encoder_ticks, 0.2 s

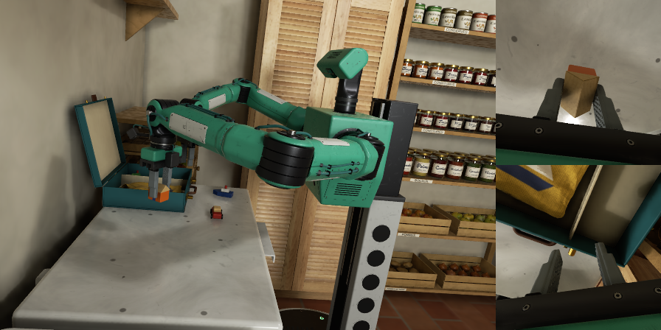R joints 112 38 -114 102 105 -78 26, 587 -181 123, 0 0 -100, 54 -84 0, 43. L joints 97 48 -90 94 95 -95 13, 623 285 151, 1 0 -100, -54 -84 0, 37. Torso joints 580. Base. Camera 499 1226 473, -11 -97 -24, -99 8 11
3327,2476,756,3203,3247,1164,2341,43,3153,2600,1029,3123,3125,966,2200,37,580,0,0,2048

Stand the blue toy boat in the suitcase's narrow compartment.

3344,2491,745,3264,3244,1176,2490,43,3153,2600,1029,3123,3125,966,2199,35,580,0,0,2048
